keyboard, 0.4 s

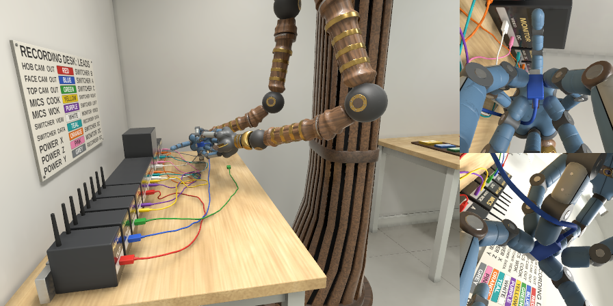R -151 270 1201, -3 -6 -100, -9 -99 6, 16, tips 0 -17 162, 116 0 177, -1 19 161, -115 0 177. L -126 264 1201, -84 15 52, -47 -69 -55, 33, tips 0 26 178, 26 0 178, 0 -27 179, -26 0 178. Base. Camera 436, -1 25 97, 100 3 0

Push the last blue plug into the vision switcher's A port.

R> x15 L> a1 w1 thumb 0 1 1 index 1 0 1 middle 0 -1 1 ring -1 0 1
